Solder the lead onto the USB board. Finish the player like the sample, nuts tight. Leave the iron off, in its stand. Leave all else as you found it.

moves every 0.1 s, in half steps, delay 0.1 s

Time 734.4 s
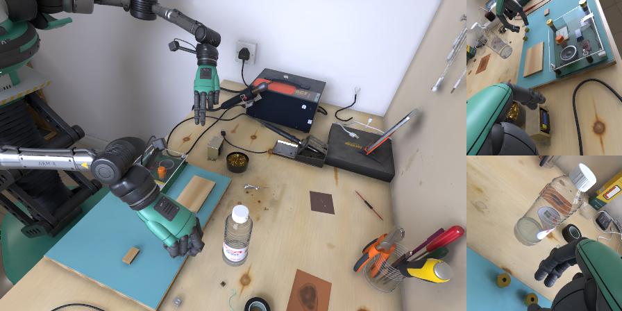C540 R482631326499600500593501464028t515525624i524568625m507568625r490540566l479539559e376582340 L483617434500600501497499600096t515512623i524395624m506394626r490460566l478461560e426559515

R496526499
hold
hold
R500500500t500501500i500498500m500499500
Rt500504500i500495500m500496500
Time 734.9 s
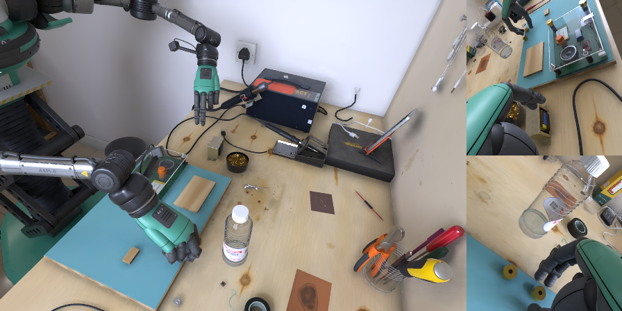C540 R482635326499600500593501465027t515526624i524568625m507568625r490540566l479539559e374584341 L483617434500600501497499600096t515512623i524395624m506393626r490460566l478461560e426559515

Ri500495500
Rt500504500i500495500m500496500
Rt500504500i500495500m500496500
Ri500495500m500496500
Rt499503500i500494500m500496500
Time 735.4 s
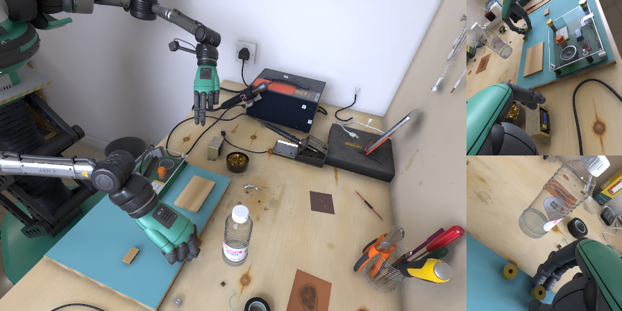C540 R482635326499600500593501465014t516532624i524560626m507562625r490540566l479539559e374584341 L483617434500600501497499600096t515512623i524395624m506393626r490460566l478461560e426559515

Rt499504500i500494500m500495500
Rt500499500i500499499m500495500
Rt501502499i499498499m500500499
Rt501508498i499497499m499499499r500500498l500500499
Rt501507498m500500499r500500497l500500497
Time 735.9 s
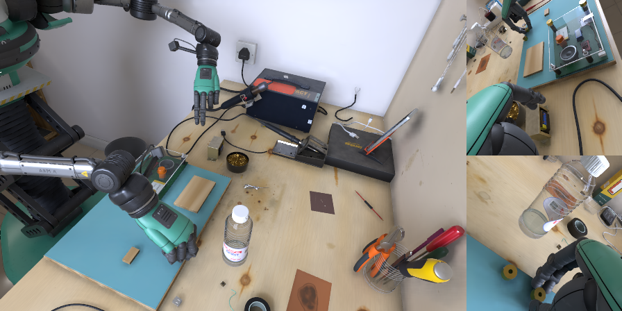C540 R482635326499600500593501465012t515532624i524557626m506559625r490540566l479539559e374584341 L483617434500600501497499600096t515512623i524395624m506393626r490460566l478461560e426559515

Rr500500497
Rm500498499r500500497l500500498
Rr500500497l500501498
hold
Rr500501498l500501498
hold
Rr500501498
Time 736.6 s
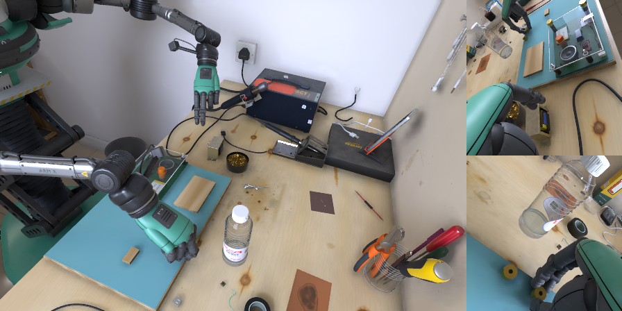C540 R482635326499600500593501465011t515533624i524557626m506560625r490541560l478541554e374584341 L483617434500600501497499600096t515512623i524395624m506393626r490460566l478461560e426559515

R498498501
Ri499496499m500497499
R498498501t501506499
Rl500500499
Rr499501499
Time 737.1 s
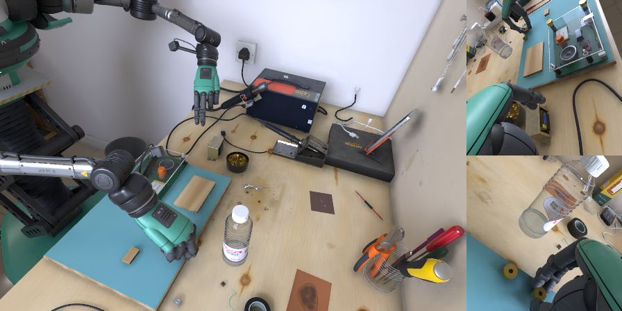C540 R481635326499600500593501465011t515532624i524557626m506559625r490541559l478541554e374584341 L483617434500600501497499600096t515512623i524395624m506393626r490460566l478461560e426559515

Ri499496498
R500488500 Lt500491502i500505501m500505500
R500462500t501507498 Lt500485502i500510501m500510500
R497438511 Lt500485501i500511501m500511500
R487428537499496498500 Lt500490500i500507499m500511500
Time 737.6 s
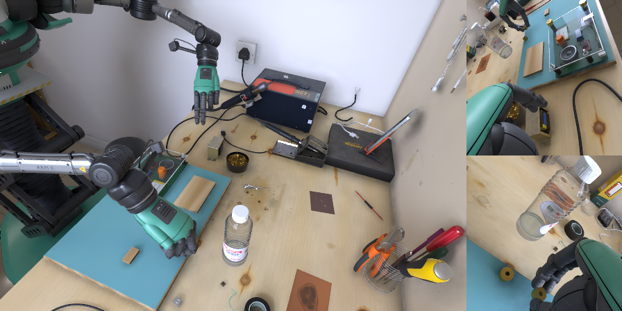C540 R481628327499600500593501464010t515533624i524556625m506559625r489542558l478541553e374583339 L483617434500600501497499600079t515498625i524405626m506403626r490460566l478461560e426559515

R479438566500494500500e481512484 Lt500491499i500508499m500511499
R473464589500490500500e479520491 Lt500489500i500509500m500511500
R468488602501490502500 Lt500488500i500511500m500512500
R465500607501490502500 Lt500489500i500511500m500512500
R465502607501490502500 Lt500491500i500511500m500512500
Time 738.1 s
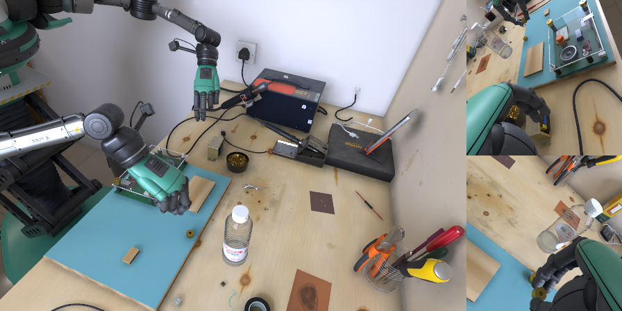C540 R474620348500600500596500471010t515533624i524556625m506559625r489542558l478541553e369589338 L483617434500600501497499600047t515483625i524420626m506421625r490460566l478461560e426559515

R467502607500488500500 Lt500492500i500512500m500511500
R468502609500488500500 Lt500498499i500503499m500502499
R467502607501490502500 Lt500501500i500502500m500501500
R467500607501490502500 Lt500501500i500502500m500501500
R467500607500488500500 Lt500493499i499506499m500505499r500500499l500500499
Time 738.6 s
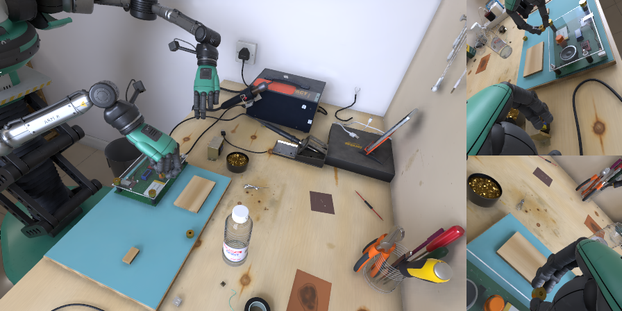C540 R465620375500600500598500480010t515533624i524556625m506559625r489542558l478541553e367595344 L483617434500600501498499600034t515478624i524429626m506429625r490460566l478461560e426559515

R467500605502488499500 Lt500497500i500503500m500503500r500500501l501500500
R465502605501490502500e506512529 Lt500495499i500503499m500502499r500499500
R469504596501490502500 Lt500501501i500499501m500499501r500500501
R477512575500492500500 Li500499500
R485516550
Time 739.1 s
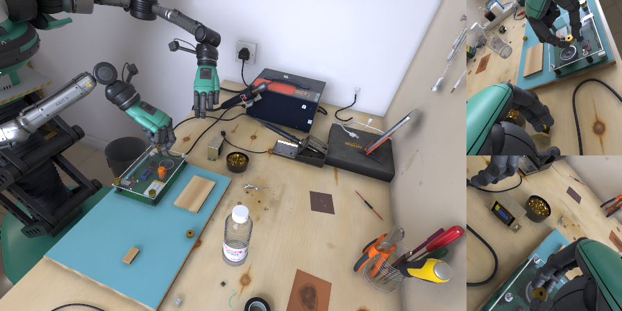C540 R457621399500600500599500489010t515533624i524556625m506559625r489542558l478541553e368599352 L483617434500600501498499600027t515474625i523432625m506432625r490460566l479461560e426560515

R492512523 Lt500501500
hold
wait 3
R500500500
R500502500
R498504501
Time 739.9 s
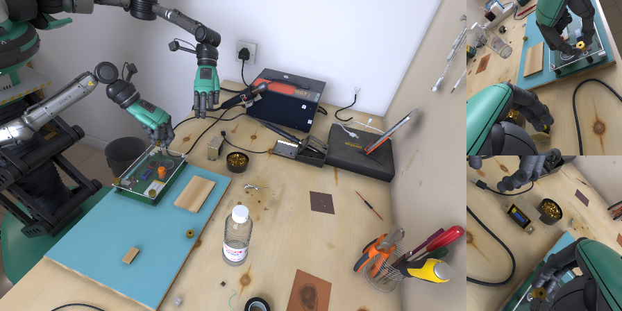C540 R456623402500600500599500489010t515533624i524556625m506559625r489542558l478541553e368600353 L483617434500600501497499600028t515475625i524432625m506431626r490460566l479461560e426560515

R498506501
R500506500
R500506500
R500506500t500506498i500497499r500500499l501501499
R500506500
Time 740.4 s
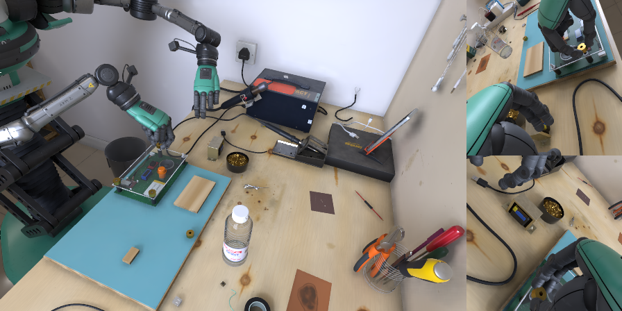C540 R456624402500600500599500489010t515533624i524556625m506559625r489542558l478541553e367600353 L483617434500600501497499600028t515475625i524432625m506431626r490460566l479461560e426560515

R500508500
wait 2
R499502498t500506499
Rt500502500i500499500m500499500
Rt500499500i500501500m500501500
hold
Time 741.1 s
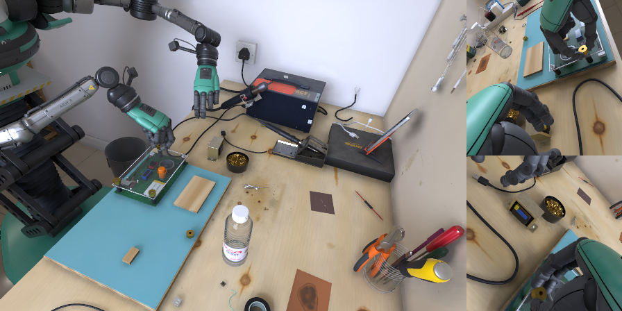C540 R456625402500600500599500489011t514532624i525557625m506559625r490542557l479542552e367600353 L483617434500600501497499600028t515475625i524432625m506431626r490460566l479461560e426560515

Rt500498500i500502500m500502500
Rt500498500i500502500m500503500
Rt500495500i500505500m500505500
Rt500494500i500510500m500507500r500500502l500498503
Rt501497500i499509500r501497504l501498503
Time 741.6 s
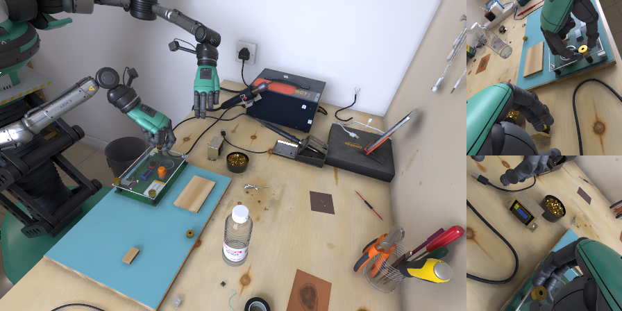C540 R456626402500600500599500489019t514528624i525561625m506564625r490542557l479542552e367601353 L483617434500600501498499600028t515475625i524432625m506431626r490460566l479461560e426560515

Rt501499500r500498506l501498504
Rl501498503
Rr500501503
Rr500500502l500500502
Rr500500502
Rr500500502
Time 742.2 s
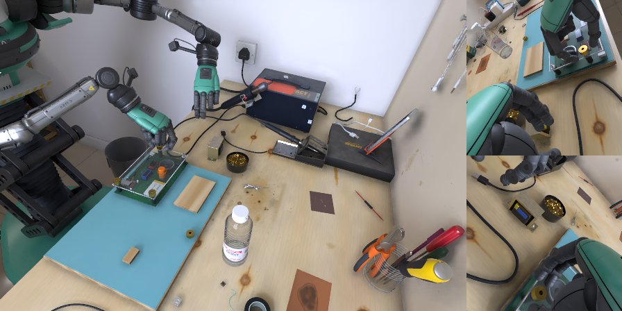C540 R456626402500600500599500489028t515526624i524569625m506568625r490540565l479539558e367601353 L483617434500600501497499600028t515475625i524432625m506431626r490460566l479461560e426560515

R500498500l500500501
R501480496
R505460488
R519462457500504500500
R534482422500508500500
R544498396500512500500
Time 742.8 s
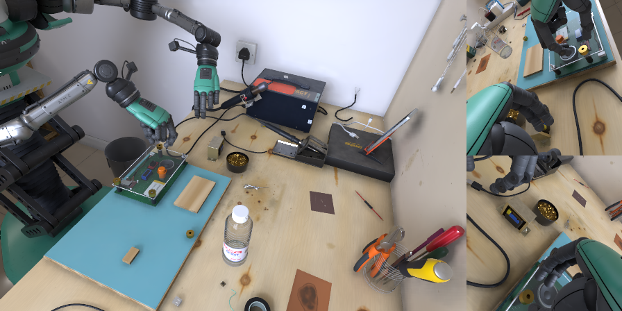C540 R459620397500600500599500488028t515526624i524569625m506568625r490540566l479538559e369598351 L483617434500600501497499600028t515475625i524432625m506431626r490460566l479461560e426560515

R547500392500512500500
R547500393500512500500
R547500393500512500500e509472473
R547498393499514498500
R547498392499514498500
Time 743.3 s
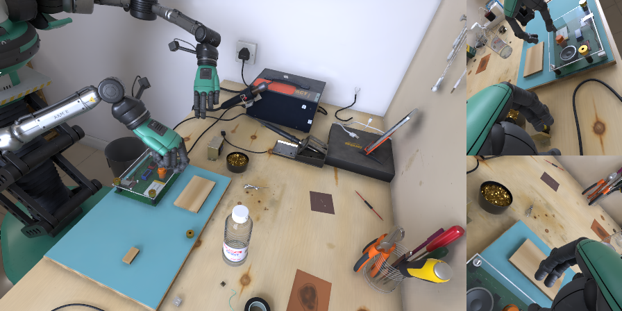C540 R471620370499600500597501477028t515526624i524569625m506568625r490540566l479538559e371592344 L483617434500600501497499600028t515475625i524432625m506431626r490460566l479461560e426560515

R545500392499512498500
R545502394499512498500
R543506399499512498500
R541512408499512498500
R528528436
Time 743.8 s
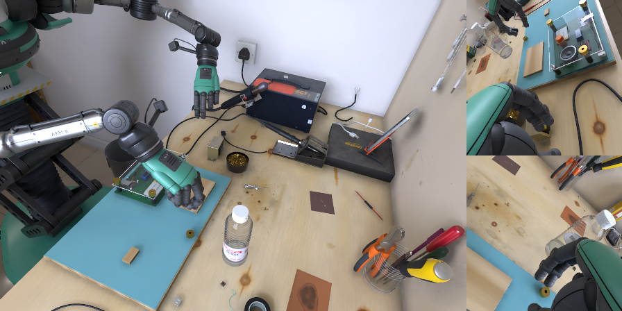C540 R482621346500600500595500468028t515526624i524569625m506568625r490540566l479538559e375585343 L483617434500600501497499600028t515475625i524432625m506431626r490460566l479461560e426560515

R516542467
R506536490
R502516499
hold
R498500501500502500500
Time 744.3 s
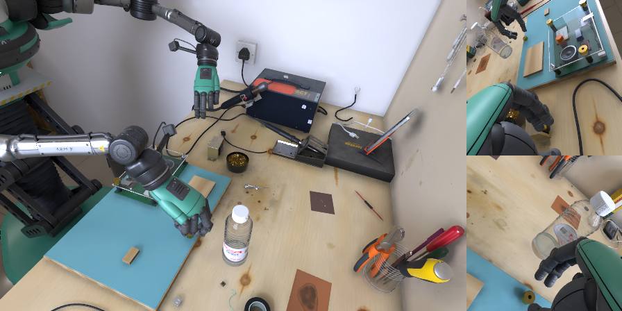C540 R486628337500600500594500465028t515526624i524569625m506568625r490540566l479538559e378582345 L483617434500600501497499600028t515475625i524432625m506431626r490460566l479461560e426560515

hold
hold
R500512500
R500524500
R498532501
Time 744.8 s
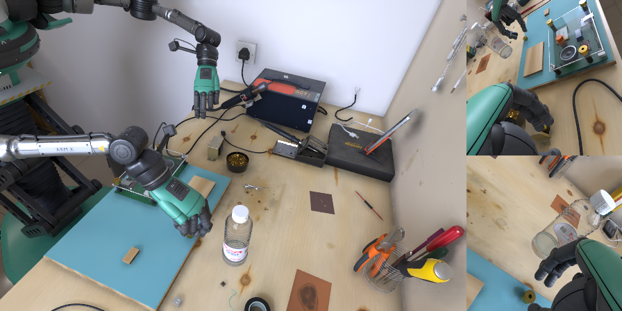C540 R486630337500600500593500464028t515526624i524569625m506568625r490540566l479538559e378582345 L483617434500600501497499600028t515475625i524432625m506431626r490460566l479461560e426560515

R498528501
R498518499
hold
R500500500
Rt500502500i500497500m500498500
Rt500504500i500495500m500496500
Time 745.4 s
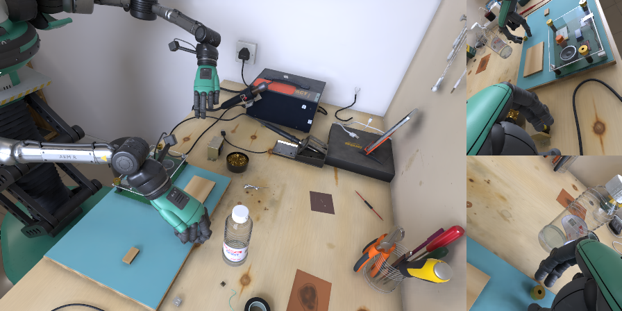C540 R486635337500600500593500464027t515526624i524568625m506568625r490540566l479538559e378583346 L483617434500600501498499600028t515475625i524432625m506431626r490460566l479461560e426560515

Rt500504500i500495500m500496500
Rt500504500i500495500m500496500
Rt500503500i500495500m500496500
Rt500503500i500495500m500496500
Rt500503500i500495500m500496500
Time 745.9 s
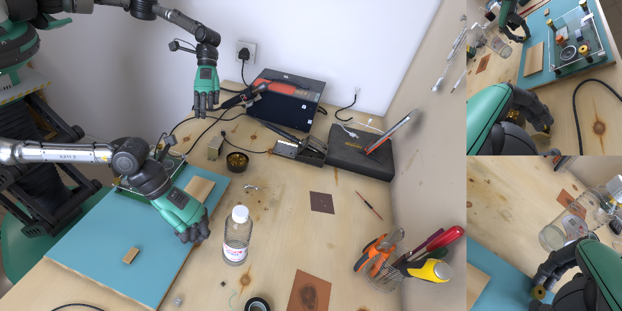C540 R486635337500600500593500464015t515531624i524561626m506562625r490540566l479538559e378583346 L483617434500600501497499600028t515475625i524432625m506431626r490460566l479461560e426560515

Rt500499500i500498500m500496500
Ri500500499m500496500
Rt500501500i500498499m500501500
Rt500507498i499496499m500500499r500500499l500501500
Rr500500497l501501498
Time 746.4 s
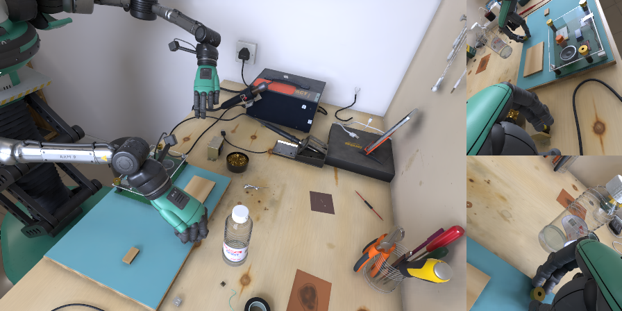C540 R486635337500600500593500464013t515530624i524559625m506559625r490540566l479538559e378583346 L483617434500600501497499600028t515475625i524432625m506431626r490460566l479461560e426560515

Rt501505499m500498499
Rr500500497l501500497
Rr500500497l500500498
Rt501505499r500501498
Ri499496499r500501498l500501499
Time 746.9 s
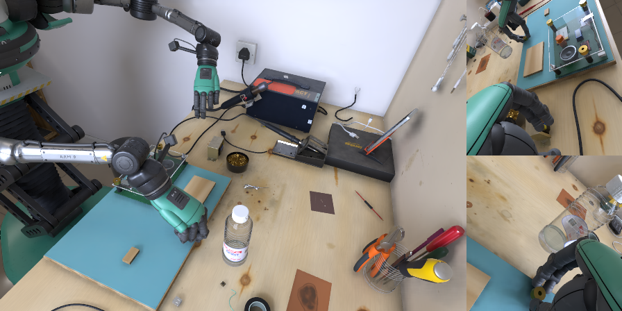C540 R486635337500600500593500464011t515532624i524558626m506558625r490540562l479539556e378583346 L483617434500600501497499600028t515475625i524432625m506431626r490460566l479461560e426560515

R500494500l500501499
R501470502r500501498l500501499
R498444507500498500500t500506499l500500499
R493430533500496500500
R487438564500492500500e493502490
